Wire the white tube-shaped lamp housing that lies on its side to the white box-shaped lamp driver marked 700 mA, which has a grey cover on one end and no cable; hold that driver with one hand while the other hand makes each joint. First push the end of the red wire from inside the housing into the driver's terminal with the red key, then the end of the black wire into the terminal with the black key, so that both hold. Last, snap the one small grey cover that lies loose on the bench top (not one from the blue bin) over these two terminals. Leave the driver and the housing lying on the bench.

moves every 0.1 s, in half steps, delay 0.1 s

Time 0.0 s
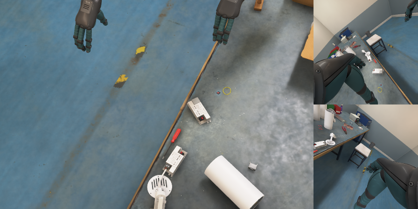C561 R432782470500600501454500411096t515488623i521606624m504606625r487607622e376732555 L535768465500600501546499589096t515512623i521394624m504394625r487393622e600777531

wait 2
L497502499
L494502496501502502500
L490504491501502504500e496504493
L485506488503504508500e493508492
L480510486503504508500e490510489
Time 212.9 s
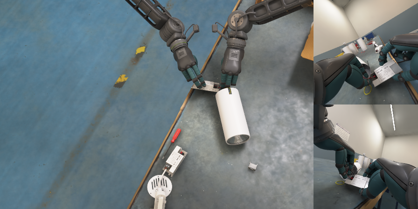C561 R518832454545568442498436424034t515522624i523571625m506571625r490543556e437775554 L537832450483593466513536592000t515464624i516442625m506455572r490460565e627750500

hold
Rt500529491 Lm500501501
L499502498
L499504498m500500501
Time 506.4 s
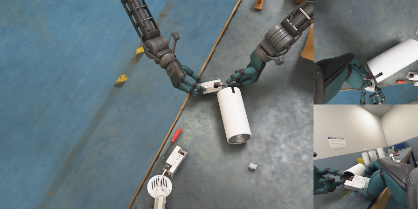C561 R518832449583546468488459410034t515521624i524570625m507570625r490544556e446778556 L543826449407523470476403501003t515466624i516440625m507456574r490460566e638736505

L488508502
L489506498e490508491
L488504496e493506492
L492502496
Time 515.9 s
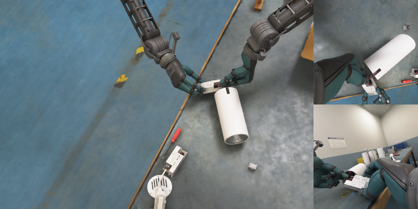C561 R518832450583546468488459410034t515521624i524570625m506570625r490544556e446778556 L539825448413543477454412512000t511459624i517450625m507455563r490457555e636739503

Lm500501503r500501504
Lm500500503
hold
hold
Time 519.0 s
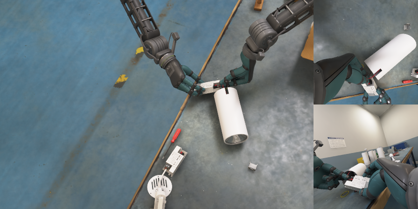C561 R518832449583546468488459410034t515521624i524570625m506570625r490544556e446778556 L538826448413544477453413512000t512458625i517450625m507456568r490459560e635740503

L492502503
L492502501
hold
hold
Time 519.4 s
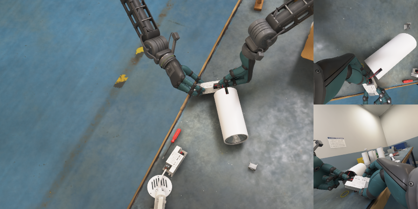C561 R517832449583546468488459410034t515521624i524570625m506570625r490544556e446778556 L537826449413544477453413512000t511458625i517450625m507456568r490459560e635741503

hold
hold
hold
L497504499
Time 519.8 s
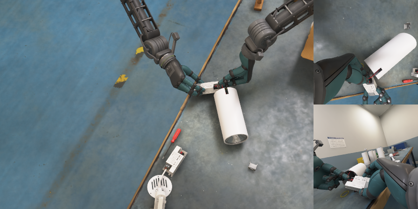C561 R517832449583546468488459410034t515521624i524570625m506570625r490544556e446778556 L537826449413544477453413512000t511458625i517450625m507456568r490459560e635741503

L499504496
L499504496
L498504494
hold
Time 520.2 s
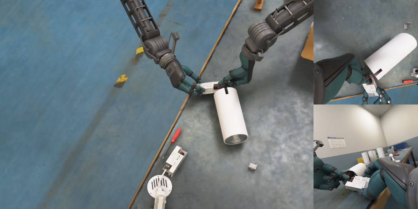C561 R517832449583546468488459410034t515521624i524570625m506570625r490544556e446778556 L537827448413544477453413512000t511458625i517450625m507456568r490459560e635741503

hold
hold
hold
hold
L500500500
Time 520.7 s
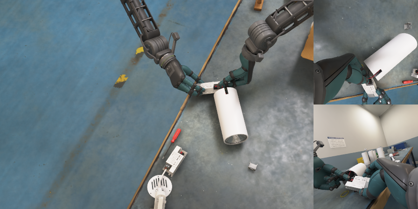C561 R518832449583546468488459410034t515521624i524570625m506570625r490544556e446778556 L537827448413544477453413512000t511458625i517450625m507456568r490459560e634741503

L502498499
Rt506537486 L504496501
L504496501
hold
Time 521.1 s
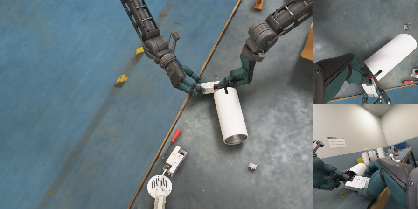C561 R518832449583546468488459410034t515521624i524570625m506570625r490544556e446778556 L538826448413544477453413513000t511458625i517450625m507456568r490459560e635740503

hold
hold
hold
hold
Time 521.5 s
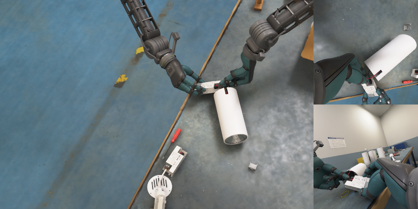C561 R518832449583546468488459410034t516521624i524570625m506570625r490544556e446778556 L538826448413544477453413513000t511458625i517450625m507456568r490459560e635740503

L502500499
Rt504538486 L504500499
L506498500
L506498500
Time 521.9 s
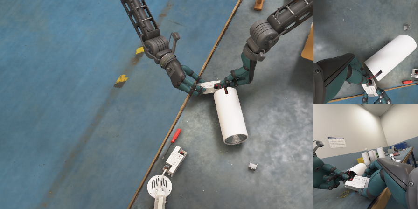C561 R518832449583546468488459410034t516521624i524570625m506570625r490544556e446778556 L538826448413543477453413513000t511458625i517450625m507456568r490459560e635740503

L508498499
L508500499
hold
L502500499
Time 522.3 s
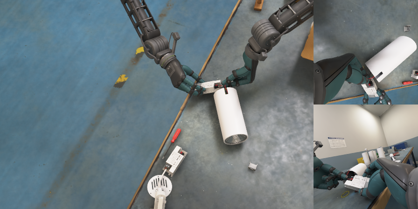C561 R518832449583546468488459410034t516521624i524570625m506570625r490544556e446778556 L540826448413544477453413512000t511458625i517450625m507456568r490459560e636739503

hold
Rt503538486
hold
hold
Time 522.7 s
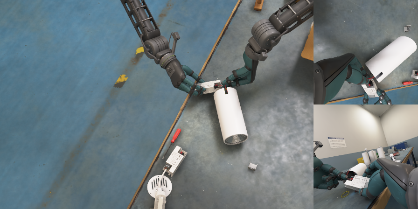C561 R518832449583546468488459410034t516521624i524570625m506570625r490544556e446778556 L540826448413544477453413512000t511458625i517450625m507456568r490459560e636739503

L504498501
L506496500
L508496499
L506498500
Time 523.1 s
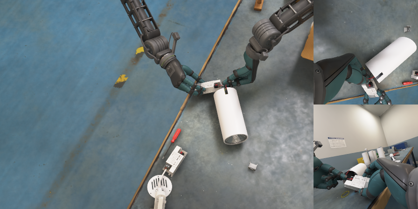C561 R518832449583546468488459410034t516521624i524570625m506570625r490544556e446778556 L541825448413544477453413512000t511458625i517450625m507456568r490459560e636738503

L507498502
L507496502
Rt502537486m499483493 L506496500
hold
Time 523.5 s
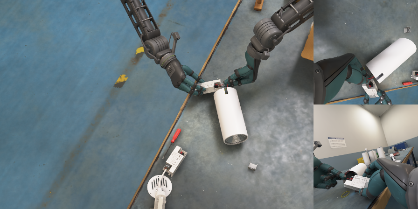C561 R518832450583546468488459410034t516521624i524570625m506570625r490544556e446778556 L542825448413544477453413513000t511458625i517450625m507456568r490459560e637737503

hold
hold
hold
R498498501501502502500 L500502500
R497496503502504506500 L496506501
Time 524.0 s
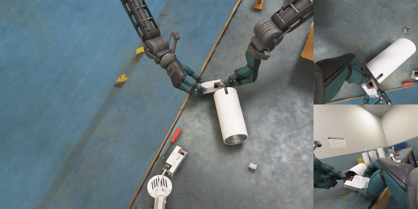C561 R518832449583546468488459410034t515521624i524570625m506570625r490544556e446778556 L542825448413543477453413513000t511458625i517450625m507456568r490459560e637737503

R497494505503506509500 L494506502
R497490505502506512500 L494506502
R499488504501506515500 L494504502
R499488504502506512500 L496504501
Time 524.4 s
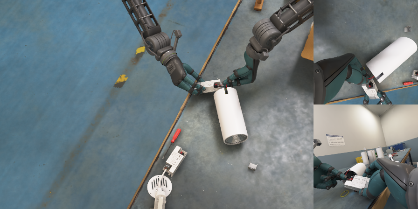C561 R518830450578552466487459409034t514521624i524570625m506570625r490544556e444780561 L540826448413544477453413512000t511458625i517450625m507456568r490459560e636739503

R499492503501504508500 L496502501
hold
hold
Rt505537486m500482493
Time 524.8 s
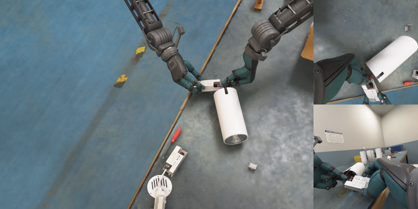C561 R517829451575556464487459410034t514521624i524570625m506570625r490544556e444781563 L540826448413544477453413512000t511458625i517450625m507456568r490459560e636739503

hold
hold
L498502501
L496502501
L494502502
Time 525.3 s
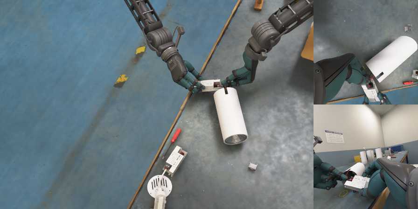C561 R518829451575556464487459410034t515521624i524570625m506570625r490544556e444781563 L540826448413544477453413513000t511458625i517450625m507456568r490459560e636739503

L492502503
L492502503
L492502501
hold
